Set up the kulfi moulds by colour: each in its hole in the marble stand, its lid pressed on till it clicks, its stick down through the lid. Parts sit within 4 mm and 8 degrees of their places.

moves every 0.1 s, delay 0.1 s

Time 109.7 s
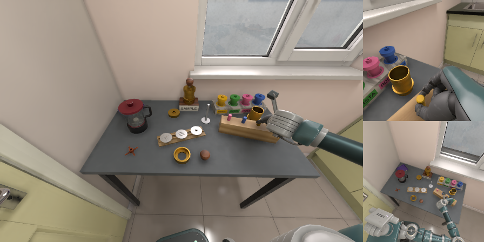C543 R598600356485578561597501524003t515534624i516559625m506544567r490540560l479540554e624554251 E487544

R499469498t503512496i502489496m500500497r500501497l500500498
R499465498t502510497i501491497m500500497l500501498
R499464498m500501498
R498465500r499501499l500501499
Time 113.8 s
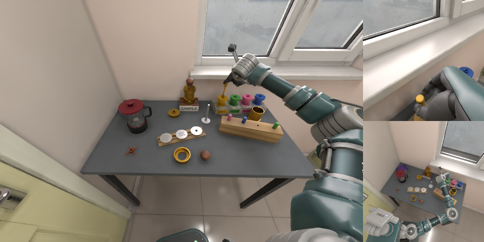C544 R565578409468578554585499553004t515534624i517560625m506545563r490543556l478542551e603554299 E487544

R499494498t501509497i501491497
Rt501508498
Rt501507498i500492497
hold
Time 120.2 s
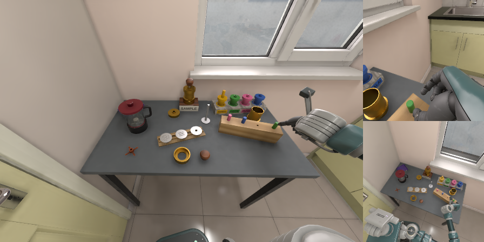C543 R616595344493577563599500511016t515525624i515569625m506543574r490540566l479539559e624552233 E487544

hold
R498505504
R497510509
R497515512
R498516513t500502500i500497500
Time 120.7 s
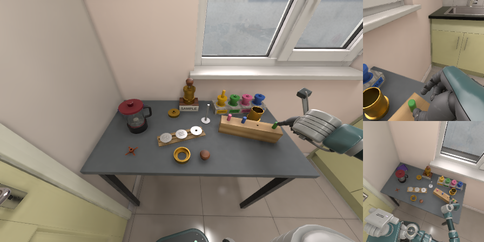C543 R615597346493577563599500511016t515525624i515569625m506543574r490540566l479539559e624552237 E487544

R498514511t500504500i500495500
R498511509i500495500
R498506505t500504500i500495500
Rt500503500i500495500
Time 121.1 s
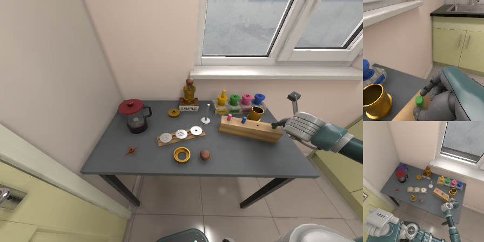C543 R615603351493577563599500511010t515529624i515565626m506543574r490540566l479539559e624553242 E487544

Rt500503500
Rt500499500
Rt500506499i501492498m500500499r500500499
Rt501512497i502487496m500500497r500500497l501500497
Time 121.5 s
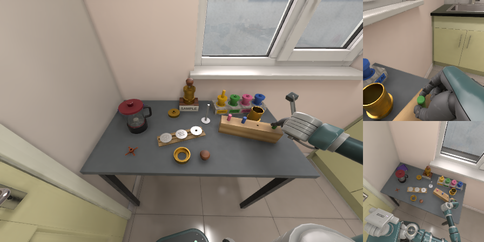C543 R615603351493577563599500511006t515530624i515561626m506543574r490540566l479539559e624553242 E487544

Rt501515496i502485495
R499493499t501513496i502488496m500500497r500500497
R499483499t501510497i502491497m500500497r500500497l501501497
R499473498t501507498i501493498m500500497
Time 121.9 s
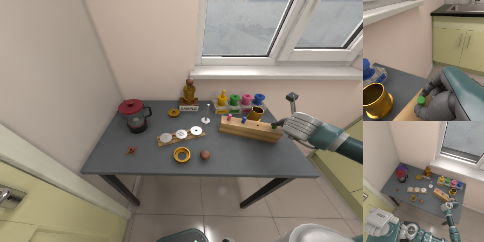C543 R615602351493577563599500510003t515533624i516558625m506543570r490540563l479539556e624553242 E487544

R499467498t501505499i501495499m500500497r500500497
R499464499t500503499i500496499m500500497r500501498l500501498e500504498
R499464499t500502500i500497499m500501499l499501500
R497467505500499500500i500498499m500500501r500501501l500500501
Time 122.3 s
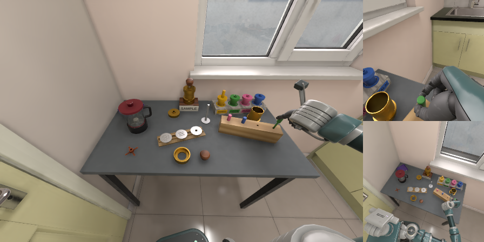C543 R615589351493577563599500510004t515532624i516559626m506543567r490541559l479540553e624553241 E487544

R492472514500496500500t500502500m500500503l500499502
R485477528500494500500i500499500r500500503l500499502
R479482539500493500500t501501500m500500503l500499502
R476485547501493500500r500499502l500500502
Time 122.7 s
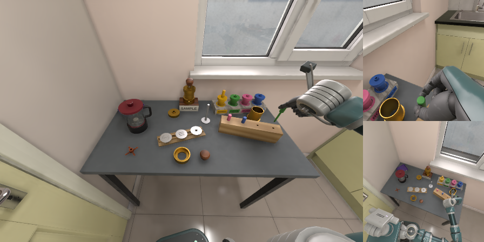C543 R611578359489577562599501516005t515531625i516560626m506544569r491541562l478540556e624554252 E487544

R474488549501493500500m500500502r500500502
R474490549500493500500i500499499l501500501
R474492549500493500500t500501499m500500501
R474494549501494500500m500500501l500500501
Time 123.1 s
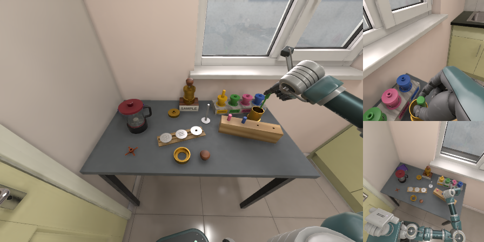C543 R601574379483578561597501526006t516531625i516559626m507544572r491541564l479540557e619555272 E487544

R474495549501494499500i500499500
R474498549501493499500t500504499i501496499
R475501548501493500500t500509498i501492498m500500498r499500498l500500499
R478506541501493500500t501511497i502490497m500500497r499500497l501500498
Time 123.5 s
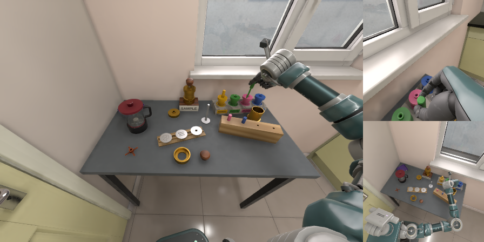C544 R591573399478578559594500535005t515531624i516559625m507544572r491541564l478540558e610556289 E487544

R484510530501494500500m500500497
R491509517501495500500t501508498i501492498m500500497r500500497l501501498
R497504506t500506499i500494498m500500497l501501498e498495504
R499500500t500504499i500495498m500500497r500501497l500500498
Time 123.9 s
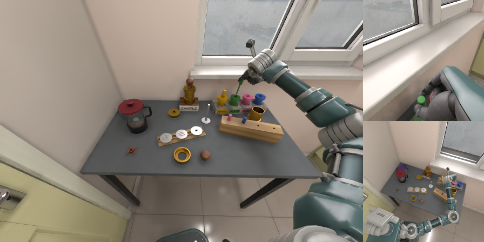C544 R585576410473577557590500543003t515533624i516559626m507544569r490541561l479540555e606556295 E487544

Rt501503499i501496499l500500498
Rt501503499i501498499r500501500l500500499
Rt501502500i500498500m500500501r500500502l500500501
Rt500502500m500500503
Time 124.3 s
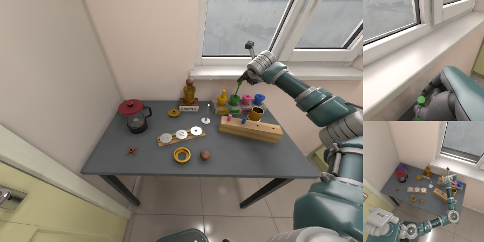C544 R585577411473577558590500543004t515532624i516559625m507544566r490542559l478540553e606556295 E487544

Rt500504499i500496499r500499502l501500502
Rt500503499i500497499
R499499498t500502499i500498499
Rm500500501r500500501
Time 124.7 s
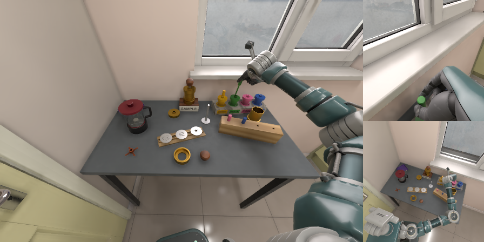C544 R585577411473577558590500543004t515532624i516559626m507544569r490541561l479540556e606556295 E487544

Rt500501500i500499500l500499501
Rt500503499i500497499m500500502r500500502
Rt501505499i501495498m499500500r499500500
R499499498499500499500m500500499r500500499l500501499
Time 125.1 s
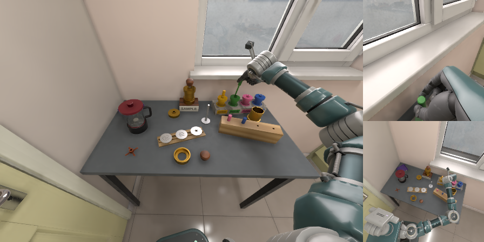C544 R585577411473577558590500543004t515532624i516559625m507544571r490541563l479539557e606556295 E487544

R499501498499500498500i501496499m500500498
R499503499499500497500t501508498i501493498m500500497r500501498l500501498
R499507499t501510498i501491498m500500497r500500497l501501498
R499508499t501509498i501492498m500500497r500500497l501501498
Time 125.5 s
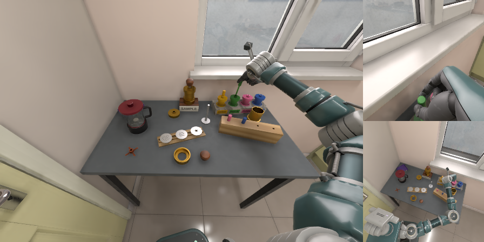C544 R585579410475579556590498543003t516533624i516558625m506544568r490541560l478541555e605556295 E487544

R499508499t500507498i501493498m500500497r500501497l500501498
Rt500505498i501495498m500501498l500500498
Rt500503499i500496499r500501500l500499500
R499499498t500502499i500498499m500500502r500500502l501499501
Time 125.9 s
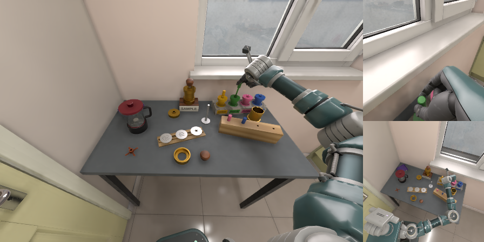C544 R585581411475579556590498543004t515532624i516559625m507545565r490542558l478541552e605557295 E487544

Rm500499503r500499503l501499502
Rt500502500i500498500m500499504r500499503l501499503
R500504499t501503500i501497500m500500503r500499503
R500512498t501507499i501493498m500500501r500500501l500500501
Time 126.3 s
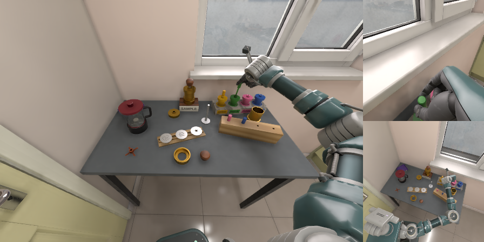C544 R585582410475579556590498543005t515532624i516559626m507544569r490541561l479540556e606557295 E487544

R500520498t501505499i501495498m500500499r500500499l500501499
R499524498
R499525499i500497499
R499522499t501503499m500500501r500500501l500500501
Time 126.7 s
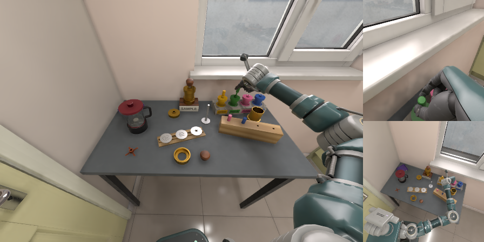C544 R585592410475579556590498543004t515532624i516559625m507544568r490541561l479540555e606559294 E487544

R499515499i500498500m500500502
Rt500502500r500500502l500499502
Rm500500502
Rm500500502r500499502l501499502
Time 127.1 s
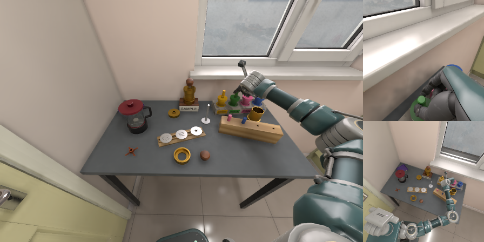C544 R585595410475579557590498543004t516532625i516559626m507544570r490541563l478539557e606561294 E487544

hold
Rt499501500i500498500r500500501l500500501
R499501499t500501500i500499500r500501499l500500499
Rt500499500i500501500m500500499
Rt500499500l500500499
Rt500498500i500502500
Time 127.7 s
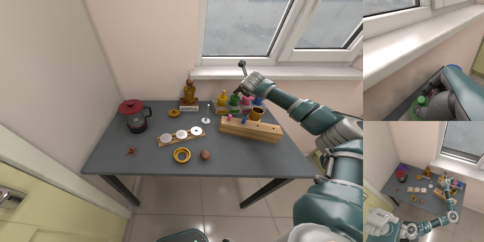C544 R585595410475579556590498543006t516531625i516560626m507544571r490541563l479539557e606561294 E487544

Rt500497500i500503500
Rt500495500i499507500r500500501
Rt499497500m500500502l500500502
Ri499503499r500500502
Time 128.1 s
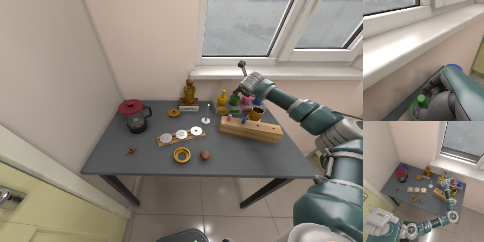C544 R585595410475579556590498543013t516527625i515566626m507544571r490541563l478539557e606561294 E487544

Rt500501499
R500497498t500500499i500500499m499500502r500500502l501500501
R501488495t500498500i500503500r500499501
R501478490
R497474477501501500500r500499501
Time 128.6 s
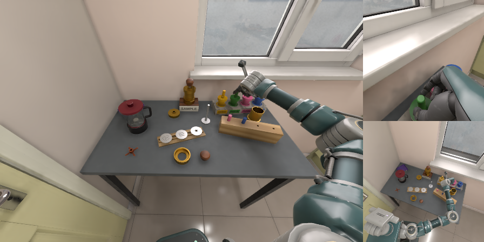C544 R586593409475579556590498543014t515526624i515567625m506544574r490541565l479539559e607559293 E487544

R491479464t500499500
R487486454500502500500
R484493450500503501500
R483500449499503501500
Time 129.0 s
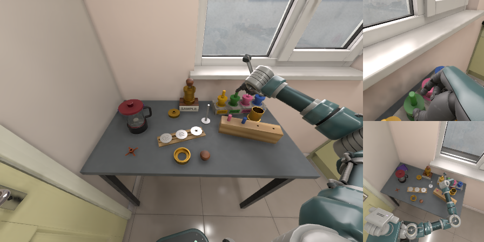C544 R582585395476578558591498540016t515525625i515568625m506544574r491540566l479539559e613558284 E487544

R482505449499502501500
R481509450500502501500
R480512450500503501500
R479515453499503500500
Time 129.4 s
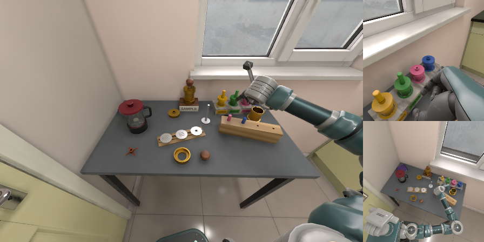C544 R575587375477578559593499537016t515525625i515568625m506544574r491540566l479539559e618557275 E487544

R479517457499503500500
R481516466
R485513475500501501500
R491507487
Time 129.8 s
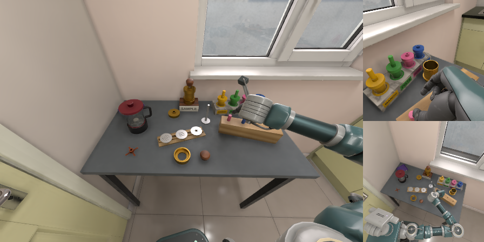C543 R567594359479578559594500534016t515525625i515568625m506544574r491540566l479539559e619557273 E487544

R496503495
hold
hold
hold
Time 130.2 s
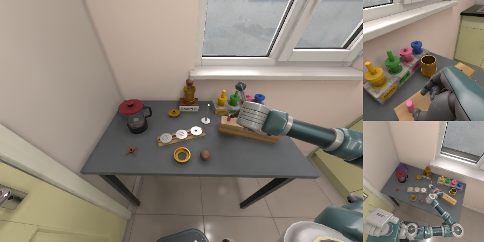C543 R566595358479578559594500533016t515525625i515568625m506544574r491540566l479539559e619557273 E487544

R498505503
R496511508
R494516512
R494516513t500504500i500498500
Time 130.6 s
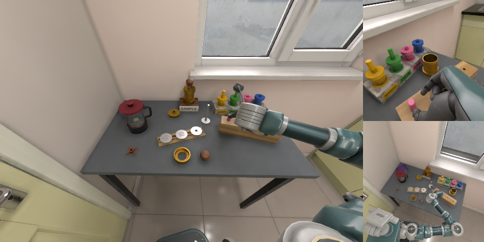C543 R565599361479578559594500534016t515525625i515568625m506544574r491540566l479539559e618559276 E487544

R495514511t500506500i500496500
R496511509i500496500
R497506504t500505500i500496500
Ri500495500
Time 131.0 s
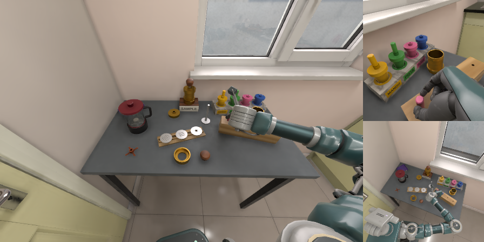C544 R564604365479578559594500534008t515531625i515564625m506544574r491540566l479539559e616561279 E487544

Rt501508498i501492498m500500499r499500499
Rt500501500i500498500m500500501r499500500
Rt500505499i500495499m501500500r500500499
Rt500510497i501490497m500500497r500500497l500500498
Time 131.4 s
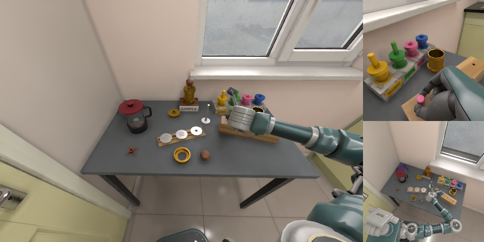C544 R564604365479578559594500534005t515533624i515562625m506544574r490540566l479539559e616561279 E487544

Rt501514495i502486495
R499494499t501509497i502491497m500500497r500500497l501500497
R500483499t501507498i501493498m500500497r500500497
R500472499i501494498m500500497l501501498
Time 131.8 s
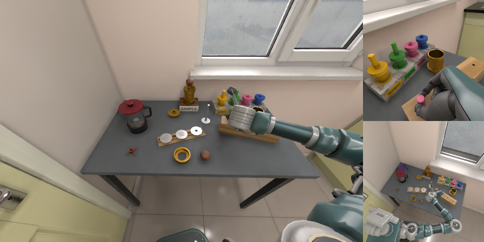C544 R564601365479578559594500533003t515534624i516560625m506544570r490540562l479539556e616560279 E487544

R499466498t501508498i501493498m500500497r500500497l500500498
R499465498m500500497l500500498e501490501
R499464499i501493498m500500497r500501497l500500498
R503466503
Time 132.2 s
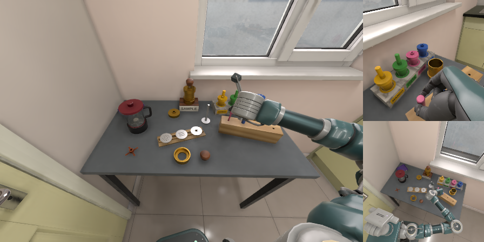C544 R564587365479578559594500533003t515534624i516561625m506544566r490540559l479539554e616556279 E487544

R509472509499500500500t501507498i501494498m500500497r500501498l500501498
R518478519t501506498m500501498r500501499
R526481529l500501499
R531485535t501507498r499502499l500501500
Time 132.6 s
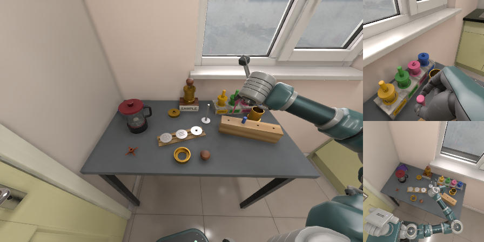C543 R571577373479578558594501533004t515534624i516561625m506545564r490541557l478540552e616555280 E487544

R533487538t501509497i501491497l500501500
R533489538t501511497i501489497m500500499l500501499
R534491538t501512496i501489496r500501499
R534494538i502488496
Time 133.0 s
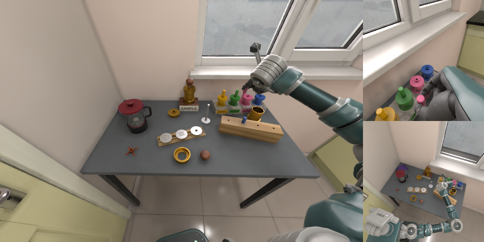C544 R585573388479579558594501534004t516534624i516560625m507545563r490543556l478542551e614555283 E487544

R534495539
R534498539502501500500t501511497i502489497
R533501538
R528506532
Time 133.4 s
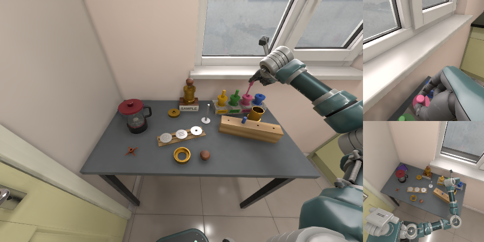C544 R599573404479578559594501533003t516534624i516560625m507545563r490543556l478542551e610555289 E487544

R520510523t501510497i501490497
R511510512t501508498i501492497e495500508
R505506504t501506498i501494498e499499503
Rt501505499i501495499m500500501l501500501
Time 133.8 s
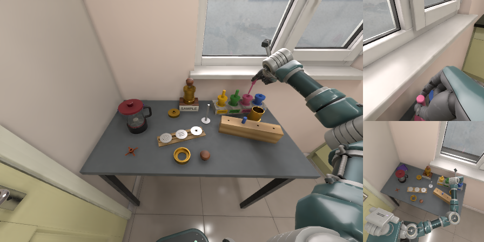C544 R605577411479578559594500533004t516534624i516561625m507545563r490543556l478542551e607555293 E487544

Rr500500501
Rt500507498i500493498
Rt500505499i500494498
R498500499499500499500t500504499i500496498m500499502r500499501l500499501
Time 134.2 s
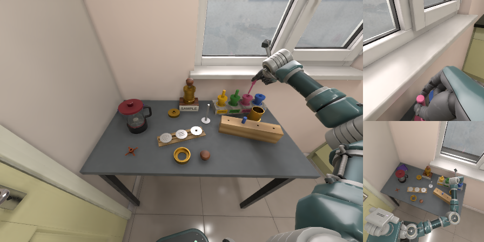C544 R605576411479578560594500533004t516534624i515561625m507545564r490543557l479542552e607555293 E487544

R498501499498500498500t500503499i500497499m500499503r500499502l500499502
R498503499t500503499m500499503r500499503
R498506499499500498500t501506498i501494498
R499508498t501508498i502491498m500501499r500500499
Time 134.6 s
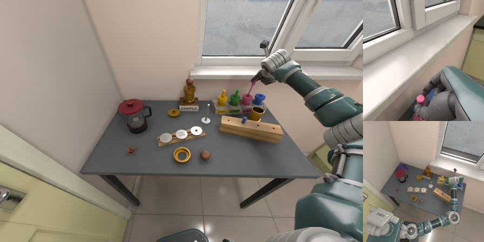C544 R605578411481579558594499533004t515533624i515561625m507544567r490542560l478541554e607555293 E487544

R499508498t501509497i502491497m500501498r500501497l500500498
Rt501511497i502489497l500501498
R499501499t501510497m500500498r500501498
Ri501490497l500501499
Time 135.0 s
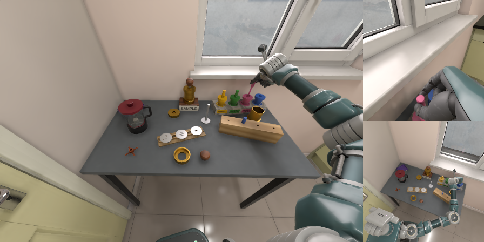C544 R605581411481579558594498533003t516534624i516560625m507545564r490543557l478542552e607556293 E487544

Rt501509498i501491497
Rt501508498i501492497m500501499r500500499
R499504498t500507498i500493498
R499512498t500506498i500495498
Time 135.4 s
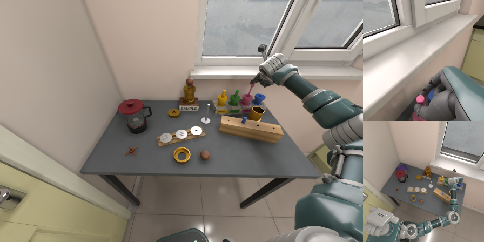C544 R605581411481579558594498533004t516534624i516560625m507545563r490543556l478542551e607556293 E487544

R500520498m500499501r500500501
R500524498l501499501
R499524498t501508498i501492498
R499521499t502512496i502488496
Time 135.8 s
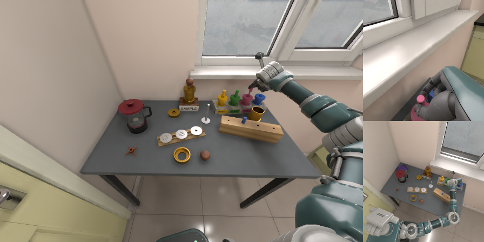C544 R605592411481579558594498533003t515534624i516561625m507544564r490543557l478541552e608559292 E487544

R499514499t501513496i502486496r500500499l500500499
R499506499i502487496m500501499
R499501498t501512496i502488496l500501499
Rt501511497i502489497
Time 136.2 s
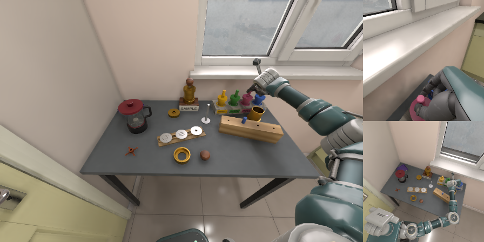C544 R605594411481579558594498533003t516534624i516560625m507545563r490543556l478541551e608560292 E487544

Rt501509497i502490497
Rt501507498i501493498
R499500499t500502499i500498499
Rt499500500i499500500
Rt500499500i500501500
Rt500498500i500502500
Rt500498500i500502500
Rt500497500i500503500
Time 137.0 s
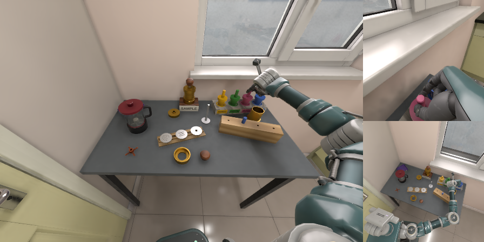C544 R605595411481580558594498533007t516532624i516563625m507545563r490543556l478542551e608560292 E487544

Rm500500502r500499502l500499501
R500492497t500495500i500504500m500498504l501497503
R501479493i499504500m500500506r500498506l501498505
R499472482t499496500m499500506r500499504l500499503
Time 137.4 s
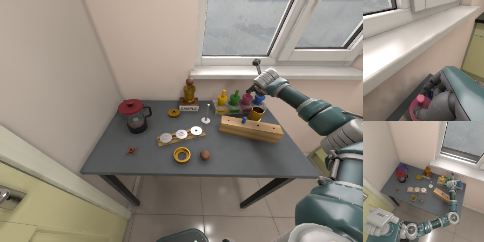C544 R605592410481580558594498533013t516527624i515567625m507544567r490541559l479540554e608559291 E487544

R493474466501499500500m500500503l500500502
R487483453m500500502r500500502l500500503
R484493446500499501500m500500502
R481500444500499501500r500500502
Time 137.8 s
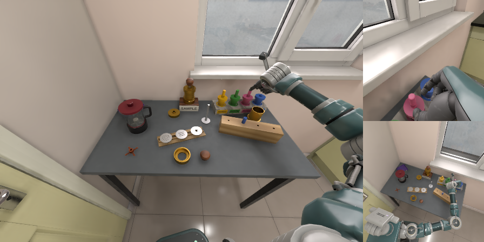C544 R602584397481579558594498533016t515525624i515569625m507544570r490541562l478539557e616557279 E487544

R480504444500499501500m500500502r500500502l500500502
R479506445500498501500m500500502
R479509445r500500502
R478511446m500500502
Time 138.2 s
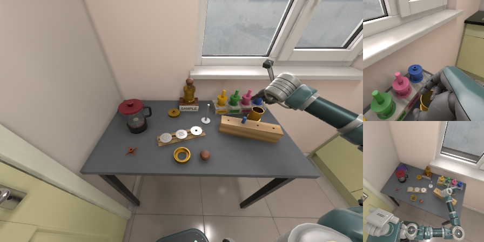C544 R594586375479578558594499535016t515525624i515569625m507544572r490541565l478539559e622555263 E487544

R478514448500499501500
R479516457e506498474
R482518470500499501500
R487514485
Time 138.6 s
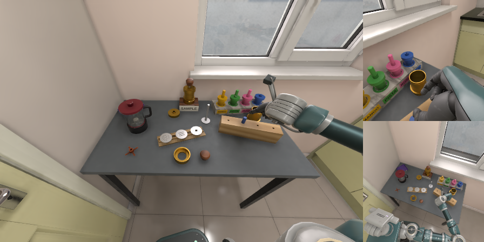C543 R586591356478578559593500536016t515525624i515569625m507544574r490541566l478539559e624553254 E487544

R494508494
hold
R499499499500499500500
hold
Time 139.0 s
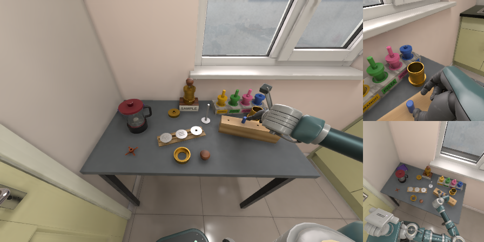C543 R584595354477578558593500536016t515525624i515569625m507544574r490541566l478539559e624553253 E487544

hold
R497505503
R495511508
R494516512
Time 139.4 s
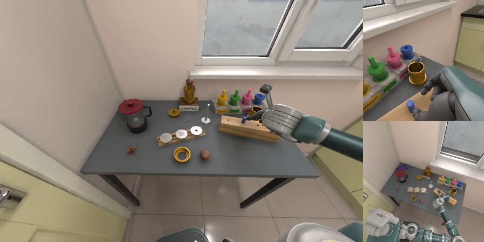C543 R583597355477578558593500537016t515525624i515569625m507544574r490541566l478539559e624554255 E487544

R494516512t500502500i500497500
R495514510t500504500i500495500
R495511508i500495500
R497506504t500504500i500495500
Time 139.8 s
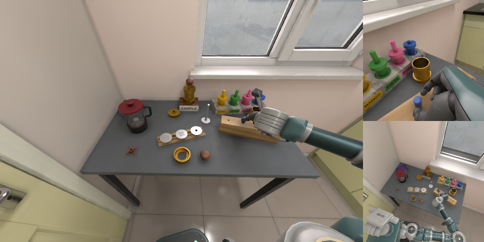C543 R581603360477578558593500537011t515528624i515565625m507544574r490541566l478539559e623555261 E487544

Rt500503500i501496500
Rt500503500
Rt500499500i500499500
Rt501506499i501492498m500500499r500500499
